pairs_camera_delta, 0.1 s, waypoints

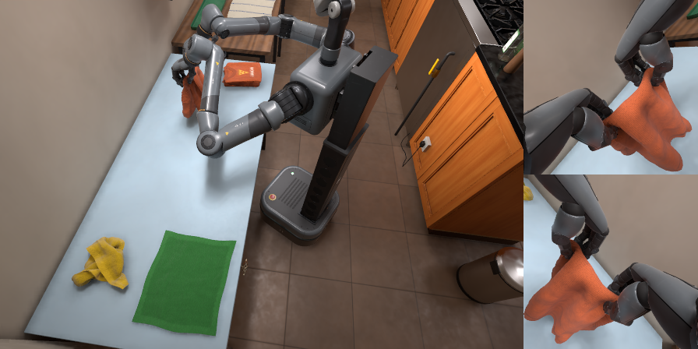R -300 -501 1244, -2 55 84, -98 14 -12, 3, tips 18 41 121, 25 61 124, 6 61 124, -13 56 121. L -316 -401 1175, -2 55 84, 91 35 -21, 3, tips 18 -42 121, 25 -63 125, 6 -62 124, -14 -58 121. Base. Camera 1841, 2 -54 -84

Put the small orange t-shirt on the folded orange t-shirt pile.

R: position x=+0 y=-39 z=+28 rotation rx=+0.1 ry=+0.2 rz=+0.0 grip=-3 thumb thumb_x=+2 thumb_y=+18 thumb_z=-9 index index_x=-1 index_y=-15 index_z=-5 middle middle_x=+0 middle_y=-7 middle_z=-3 ring ring_x=+0 ring_y=-1 ring_z=+0 | L: position x=+1 y=-36 z=+25 rotation rx=+0.0 ry=+0.2 rz=+0.1 grip=-3 thumb thumb_x=+2 thumb_y=-18 thumb_z=-8 index index_x=-1 index_y=+16 index_z=-6 middle middle_x=+0 middle_y=+7 middle_z=-3 ring ring_x=+0 ring_y=+0 ring_z=-1 | base forward=+0 left=+0 turn_left=+0.0
